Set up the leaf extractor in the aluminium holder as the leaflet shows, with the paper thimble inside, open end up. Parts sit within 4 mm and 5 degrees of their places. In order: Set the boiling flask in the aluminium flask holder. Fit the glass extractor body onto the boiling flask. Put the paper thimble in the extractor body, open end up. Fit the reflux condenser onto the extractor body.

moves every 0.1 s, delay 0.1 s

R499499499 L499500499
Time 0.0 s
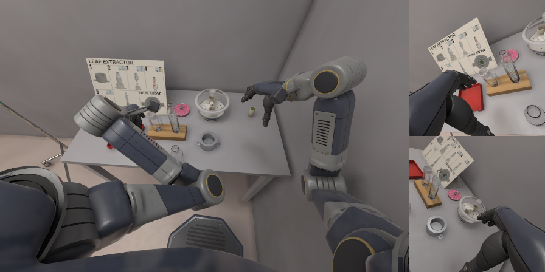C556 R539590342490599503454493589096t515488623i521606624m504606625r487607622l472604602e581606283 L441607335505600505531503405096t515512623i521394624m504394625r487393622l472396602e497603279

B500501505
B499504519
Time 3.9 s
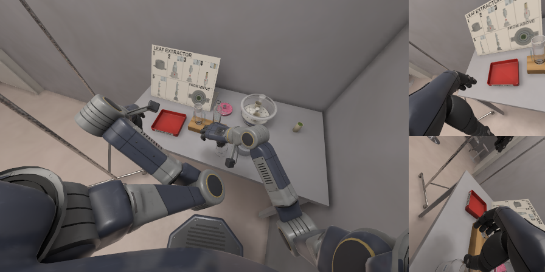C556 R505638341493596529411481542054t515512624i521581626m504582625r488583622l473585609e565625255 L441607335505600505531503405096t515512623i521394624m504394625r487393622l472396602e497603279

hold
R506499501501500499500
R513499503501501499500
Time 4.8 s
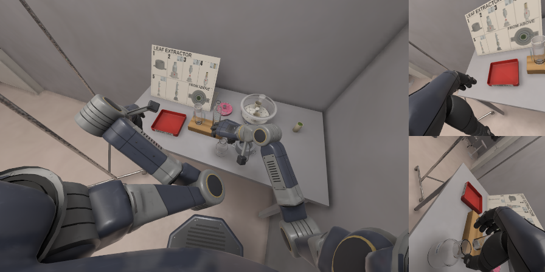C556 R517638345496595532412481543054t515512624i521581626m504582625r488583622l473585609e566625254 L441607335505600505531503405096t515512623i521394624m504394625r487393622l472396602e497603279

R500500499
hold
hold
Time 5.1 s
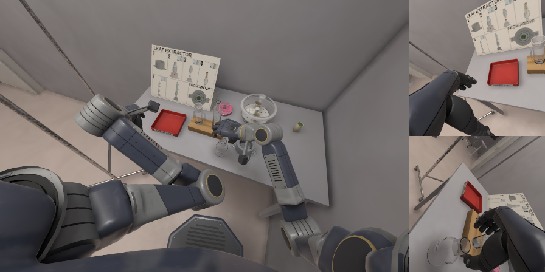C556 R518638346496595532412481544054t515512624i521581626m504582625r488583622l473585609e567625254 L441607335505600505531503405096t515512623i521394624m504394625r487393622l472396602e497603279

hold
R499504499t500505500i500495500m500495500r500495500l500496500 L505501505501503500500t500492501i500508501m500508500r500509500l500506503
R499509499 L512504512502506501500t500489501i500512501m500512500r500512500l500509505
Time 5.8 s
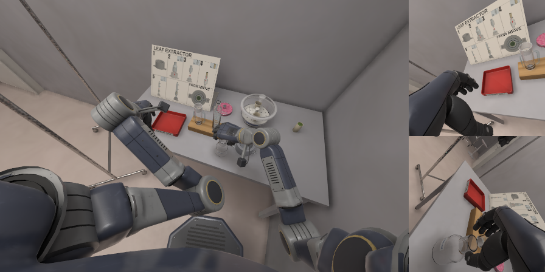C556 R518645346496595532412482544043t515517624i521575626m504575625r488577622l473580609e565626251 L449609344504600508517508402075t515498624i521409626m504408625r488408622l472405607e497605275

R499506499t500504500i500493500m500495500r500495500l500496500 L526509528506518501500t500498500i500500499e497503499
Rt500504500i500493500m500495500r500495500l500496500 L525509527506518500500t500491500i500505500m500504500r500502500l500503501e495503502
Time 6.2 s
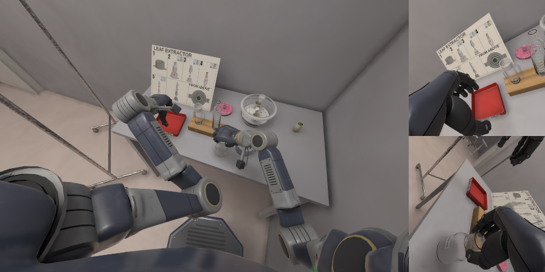C556 R518648346496595532412481544032t515521624i521567626m504569625r488570622l473574609e564627250 L461614357506599515490516402065t515492624i521412625m504411625r488413622l473411609e495607275

Rt501504499i500496498m500499499r500492500l500492500 L525508526506517499500t500503500i500501500m500502500e494500510
Rt501513498i500493498m500498499r500493500l500490500 L525508526506517499500i500499500e494499512
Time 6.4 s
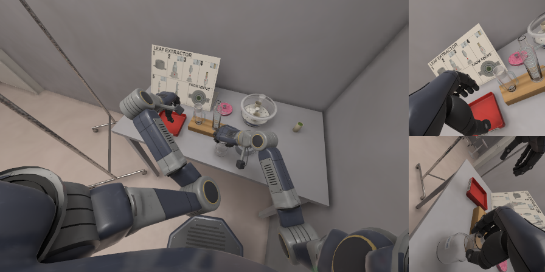C556 R518648346496595532412481544031t515521625i521566626m504567626r488567622l473572609e564627250 L467616363508598518477520405062t515490625i521414625m504412625r488413622l473411609e494607276

Rt502521495i500490497m500497498 L525508527506517499500i500499500e494498515
R500499499t502522495i499489497m500495499 L526509528506517498500e494496518
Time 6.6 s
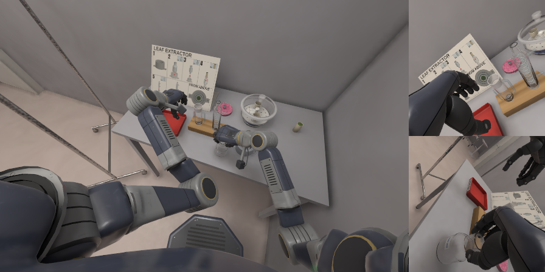C556 R518648345496595532412482544030t515521624i521565625m504567625r488562622l472566610e564627250 L472618369511597521465524409063t515491625i521414625m504413625r488413622l473411609e493607279

R500498499i499486496m500493498r500498500l500498500 L527509529506517498500e494493520
R500496499 L526508528506516498500e494492520
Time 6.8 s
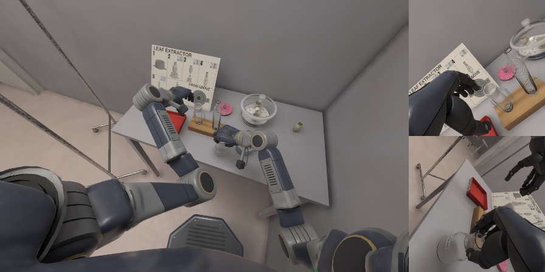C556 R518648345496595532412482544028t515524624i522566626m504568625r488560622l473562609e564627250 L478620376515596523453528416064t515492625i521414625m504413625r488413622l473411609e491606283

R500491499r500499500 L520506522504512498500
R500485499e508497507 L513504515503507499500
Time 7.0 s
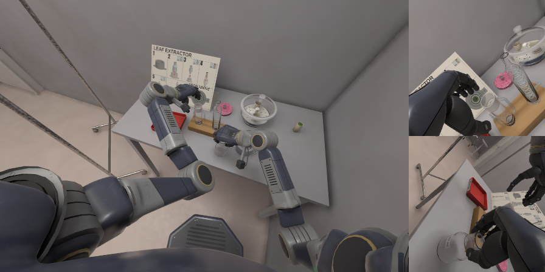C556 R518647345496595532412482544028t515523624i521565626m504567625r488559622l472561609e564627250 L484622383519595525444532424064t515492625i521414625m504414625r488413622l473411609e490604287

R502481499 L507501507502503499500
R506479500
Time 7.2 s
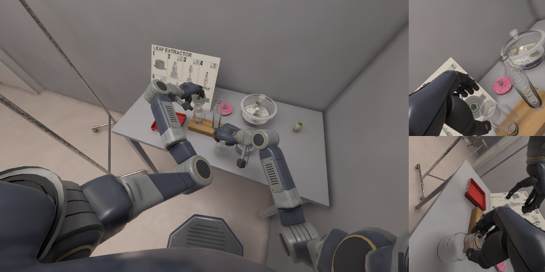C556 R518644345496595532412481544028t515523624i521565626m504567625r488559622l472561609e566626251 L488623386522594525439533428064t515492625i521414625m504414625r488413622l473411609e489603290

R517477502
R529476504499499500500
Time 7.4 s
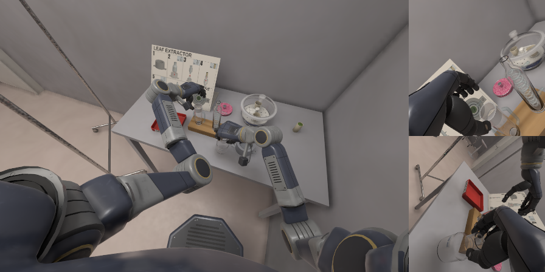C556 R519640346496595532412482544028t515523624i521565626m504567625r488559622l472561609e567625253 L488623387522594526439534429064t515492625i521414625m504414625r488413622l473411609e489603290

R536478505
R539482506498499500500
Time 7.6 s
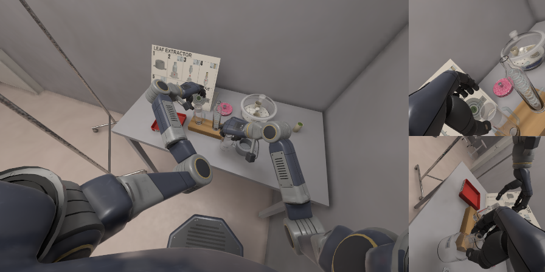C556 R525635347496595532412482543028t515523624i521565626m504567625r488559622l472561609e570624256 L488623387522594526439534429064t515492625i521414625m504414625r488413622l473411609e489603290

R538488506498499499500
R534494505499499499500
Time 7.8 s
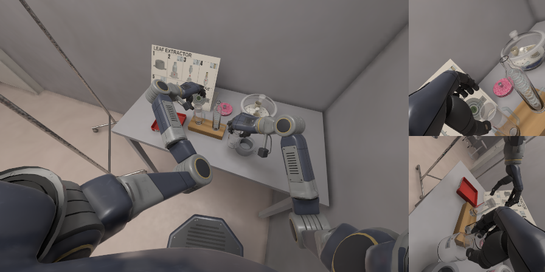C556 R534631348496595530411482543028t515523624i521565626m504567625r488559622l472561609e574622258 L488623387522594526439534429064t515492625i521414625m504414625r488413622l473411609e489603290

R527499504
R519502503
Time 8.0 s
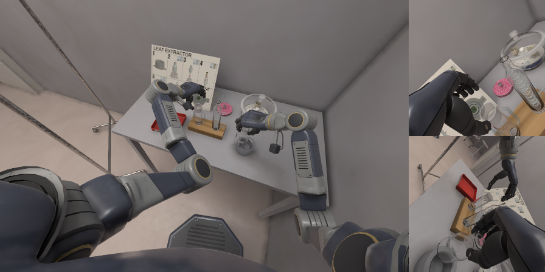C556 R542630350496595530411483542028t515523624i521565626m504567625r488559622l472561609e576621260 L488623387522594526439534429064t515492625i521414625m504414625r488413622l473411609e489603290

R511504501
R506505500
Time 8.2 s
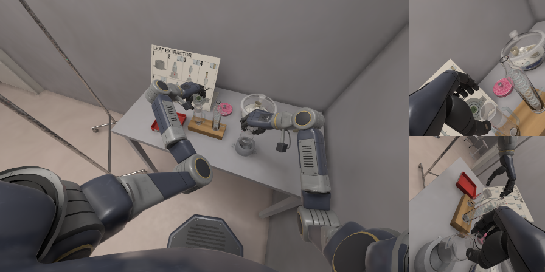C556 R546630351496595530411483542028t515523624i521565626m504567625r488559622l472561609e577620260 L488623387522594526439534429064t515492625i521414625m504414625r488413622l473411609e489603290

R502504500
R499503499
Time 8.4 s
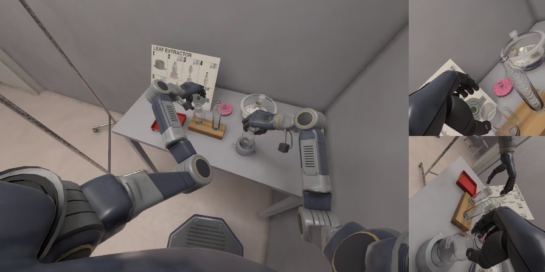C556 R548631351496595529411483542028t515523624i521565626m504567625r488559622l472561609e578621260 L488623387522594526439534428064t515492625i521414625m504414625r488413622l473411609e489603290

R498502499
hold
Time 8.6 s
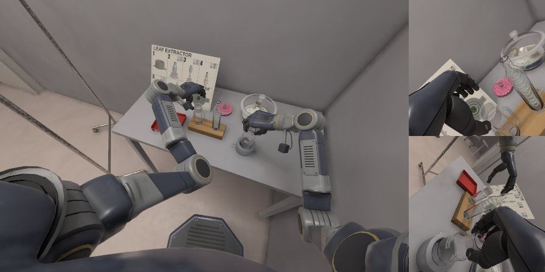C556 R548632351496595530411483542028t515523624i521565626m504567625r488559622l472561609e577621259 L488623387522594526439534428064t515492625i521414625m504414625r488413622l473411609e489603290

hold
hold
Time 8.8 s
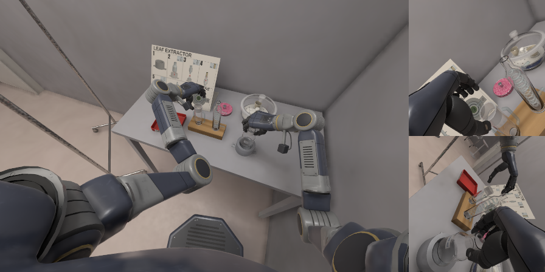C556 R548633351496595530411483542028t515523624i521565626m504567625r488559622l472561609e577621259 L488623387522594526439534428064t515492625i521414625m504414625r488413622l473411609e489603290

hold
hold
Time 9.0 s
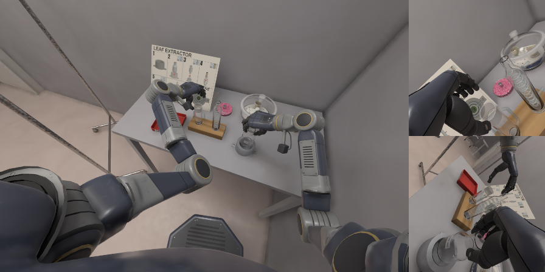C556 R548633351496595530411483542028t515523624i521565626m504567625r488559622l472561609e577621259 L488623387522594526439534428064t515492625i521414625m504414625r488413622l473411609e489603290

L499499498
R499499498
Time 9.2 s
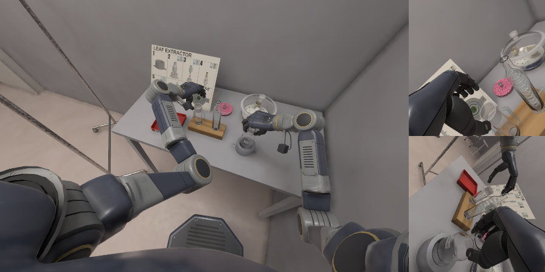C556 R548633351496595530411483542028t515523624i521565626m504567625r488559622l472561609e577621259 L488623387522594526439534428064t515492625i521414625m504414625r488413622l473411609e489603290

hold
R499499499
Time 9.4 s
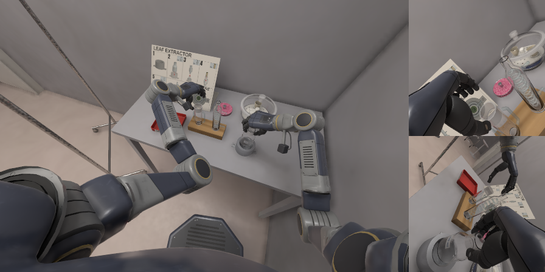C556 R548633351496595530411483542028t515523624i521565626m504567625r488559622l472561609e577621259 L488623387522594526439534428064t515492625i521414625m504414625r488413622l473411609e489603290

hold
hold
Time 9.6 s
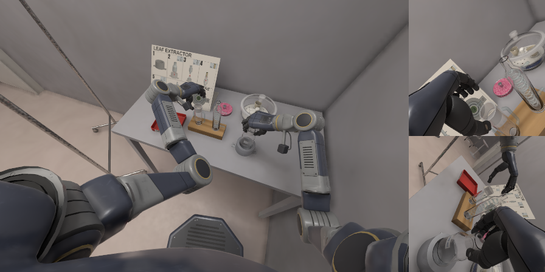C556 R548633351496595530411483542028t515523624i521565626m504567625r488559622l472561609e577621259 L488623387522594526439534428064t515492625i521414625m504414625r488413622l473411609e489603290

R500500498500500499500
R501501498500500498500
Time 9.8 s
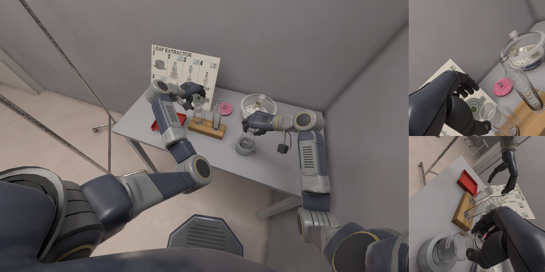C556 R548633351496595530411483542028t515523624i521565626m504567625r488559622l472561609e577621259 L488623387522594526439534428064t515492625i521414625m504414625r488413622l473411609e489603290

R500506498
R499512499
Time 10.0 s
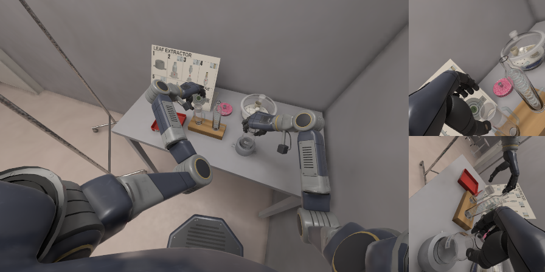C556 R548633351498596530411485542028t515523624i521565626m504567625r488559622l472561609e577621259 L488623387522594526439534428064t515492625i521414625m504414625r488413622l473411609e489603290

R499515499501501500500
R500516499
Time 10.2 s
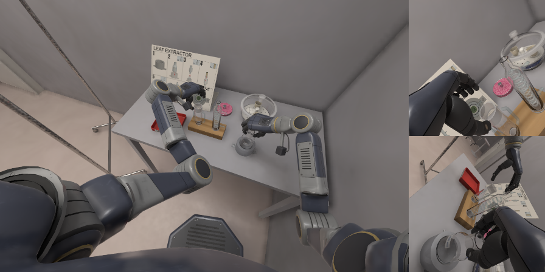C556 R548637351498595530411485542028t515523624i521565626m504567625r488559622l472561609e576622258 L488623387522594526439534428064t515492625i521414625m504414625r488413622l473411609e489603290

R499516499
R499516499500501499500
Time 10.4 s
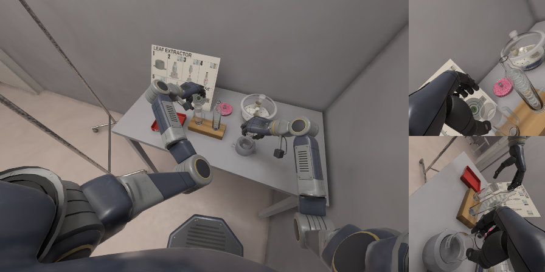C556 R548641351498595530411484543028t515523624i521565626m504567625r488559622l472561609e575623256 L488623387522594526439534428064t515492625i521414625m504414625r488413622l473411609e489603290

R499513499
R500509499500500500500
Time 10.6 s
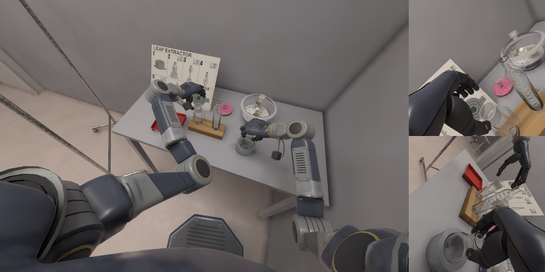C556 R548644351499595530411485544028t515523624i521565626m504567625r488559622l472561609e573623255 L488623387522594526439534428064t515492625i521414625m504414625r488413622l473411609e489603290

R500504499
hold
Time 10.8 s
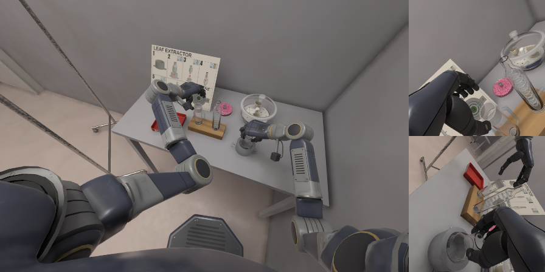C556 R548646351498595530411485543028t515523624i521565626m504567625r488559622l472561609e573624254 L488623387522594526439534428064t515492625i521414625m504414625r488413622l473411609e489603290

hold
R499499499 L499499499e495504501
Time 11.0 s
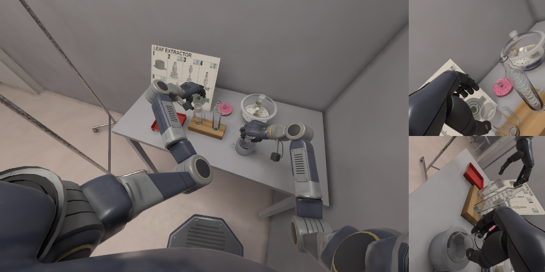C556 R548646351498595530411485543028t515523624i521565626m504567625r488559622l472561609e573624254 L488623387522594526439534428064t515492625i521414625m504414625r488413622l473411609e489603290

Le486512499
Le480516498
